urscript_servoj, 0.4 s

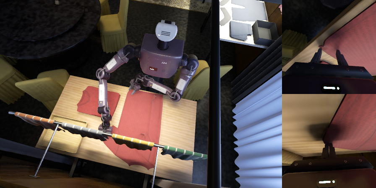R joints 35 44 -55 69 -23 -27 74, 645 -322 818, 62 0 -79, 0 100 0, 2. L joints 29 -2 -110 95 -8 -76 76, 152 -208 827, 32 -33 -89, 72 69 1, 48. Torso joints 820. Base. Camera 881 -11 2265, -45 -6 -89, -22 98 4
servoj([0.6063, 0.7630, -0.9602, 1.1956, -0.3952, -0.4664, 1.2953]) # right
rq_move(249) # right
servoj([0.5036, -0.0317, -1.9152, 1.6632, -0.1359, -1.3209, 1.3312]) # left
rq_move(144) # left
set_torso([0.820])
set_base([0.000, 0.000, 0.0000])

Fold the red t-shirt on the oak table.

servoj([0.6068, 0.7604, -0.9610, 1.1918, -0.3965, -0.4638, 1.2944]) # right
rq_move(242) # right
servoj([0.4665, -0.0274, -1.8619, 1.6554, -0.1814, -1.3239, 1.2966]) # left
set_base([0.000, 0.000, 0.0001])
